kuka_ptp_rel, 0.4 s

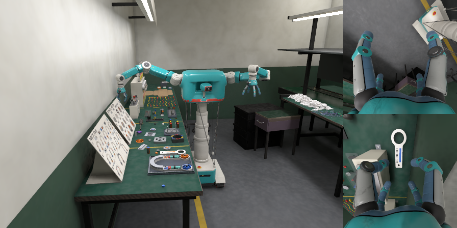R joints 58 123 -100 65 -47 71 -101, 136 -805 989, 1 1 -100, -70 -71 -1, 63, tips 0 -38 123, 39 0 123, 0 38 123, -39 0 124. L joints 65 81 -39 114 -78 107 -40, 394 360 1071, 0 0 -100, 0 -100 0, 126, tips 0 73 123, 73 0 123, 0 -73 123, -73 0 123. Torso joints 436. Base. Camera 2345 -420 1516, -95 4 -30, 5 100 -2

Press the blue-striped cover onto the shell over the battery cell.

R: PTP_REL {A1 -2.42, A2 -6.53, A3 -9.99, A4 -0.68, A5 9.35, A6 -10.66, A7 -4.01}
R: GRIP(62.9)
